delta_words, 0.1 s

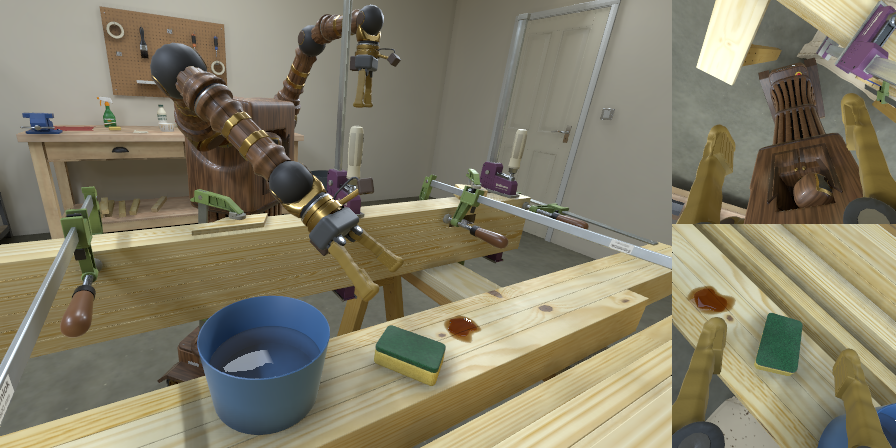R 85 250 467, 72 56 -41, -46 -5 -89, 100. L 81 6 1051, 0 100 0, -30 0 -95, 100. Camera 1187, 2 34 94, 100 -6 0

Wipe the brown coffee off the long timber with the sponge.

R left 4 down 1 near 10 tipaway 2 cw 3 tipright 3 L right 0 tipaway 0
